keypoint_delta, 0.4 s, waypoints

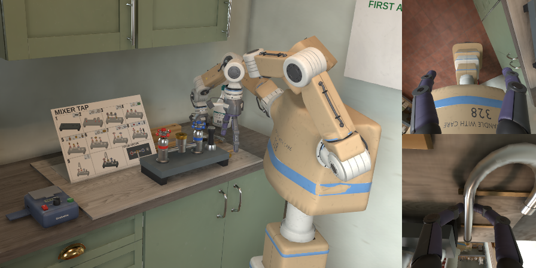R 65 825 2046, 17 97 -20, 76 0 65, 13, tips 0 -16 144, 0 14 145. L 126 558 1430, 0 100 0, -22 0 97, 126, tips 0 75 146, 0 -74 147. Base. Camera 864, 2 35 93, 100 -6 0

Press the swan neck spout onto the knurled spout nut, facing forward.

R521454515520501522503497501t500522490i500465480 L500500500 B500500500
